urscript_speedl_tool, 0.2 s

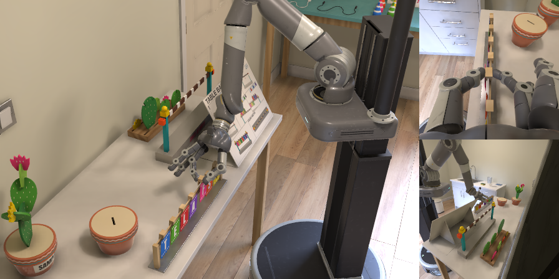R -20 1064 1353, -34 59 -73, -91 0 42, 9, tips 0 -18 175, 30 101 174, 0 15 177, -30 99 174. Base. Camera 2001, 0 56 83, 100 -1 0

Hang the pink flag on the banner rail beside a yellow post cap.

speedl(in_tool([0.113, -0.073, -0.099, 0.00, 0.00, 0.00]), a=5)
rq_move(255)
set_thumb([0.000, 0.000, 0.000])
set_index([0.000, -0.008, 0.001])
set_middle([0.000, 0.000, 0.000])
set_ring([0.000, -0.017, 0.010])
set_base([0.000, 0.000, 0.00])
